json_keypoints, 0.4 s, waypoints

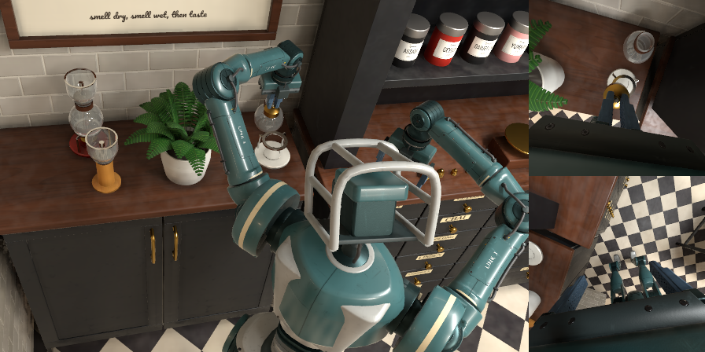R 415 38 278, 0 0 -100, 0 -100 0, 110. L 452 465 227, 10 14 -99, 77 -64 -1, 12. Base. Camera -652 -120 1315, 59 30 -75, 58 -80 14
{"right": {"points": [414.6, 38.1, 397.8, 414.9, 103.1, 277.8, 414.6, -26.9, 277.8]}, "left": {"points": [440.0, 448.5, 345.5, 464.3, 454.4, 227.0, 439.3, 475.1, 227.4]}, "base": [0.0, 0.0, 0.000]}

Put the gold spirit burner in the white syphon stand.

{"right": {"points": [414.5, 37.9, 397.8, 414.7, 102.9, 277.8, 414.4, -27.1, 277.8]}, "left": {"points": [457.4, 424.0, 220.6, 478.6, 434.7, 102.5, 462.6, 447.5, 102.6]}, "base": [-0.3, 0.0, 0.000]}
